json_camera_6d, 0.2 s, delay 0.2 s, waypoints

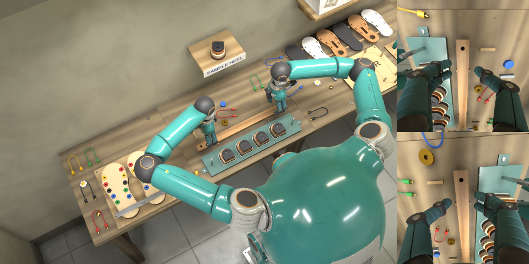R 315 -113 1632, 7 46 88, 47 77 -44, 42, tips 0 -30 145, 12 29 147, -12 29 146. L 34 19 1568, 6 47 88, -42 -79 45, 42, tips 0 31 145, 12 -29 146, -12 -29 146. Base. Camera 1475, -6 -47 -88
{"right": {"position": [0.315, -0.113, 1.632], "rotation": [0.881, -0.444, 0.161, 0.467, 0.767, -0.440], "gripper": 0.042, "thumb": [0.000, -0.030, 0.145], "index": [0.012, 0.029, 0.147], "middle": [-0.012, 0.029, 0.146]}, "left": {"position": [0.034, 0.019, 1.568], "rotation": [-0.905, 0.397, -0.152, -0.421, -0.790, 0.445], "gripper": 0.042, "thumb": [0.000, 0.031, 0.145], "index": [0.012, -0.029, 0.146], "middle": [-0.012, -0.029, 0.146]}, "base": [0.000, 0.000, 0.000]}

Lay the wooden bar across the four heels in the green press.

{"right": {"position": [0.315, -0.113, 1.632], "rotation": [0.883, -0.442, 0.160, 0.464, 0.769, -0.439], "gripper": 0.042, "thumb": [0.000, -0.030, 0.145], "index": [0.012, 0.029, 0.147], "middle": [-0.012, 0.029, 0.146]}, "left": {"position": [0.035, 0.022, 1.574], "rotation": [-0.890, 0.424, -0.167, -0.452, -0.776, 0.440], "gripper": 0.042, "thumb": [0.000, 0.030, 0.145], "index": [0.012, -0.029, 0.146], "middle": [-0.012, -0.029, 0.146]}, "base": [-0.001, 0.000, 0.000]}
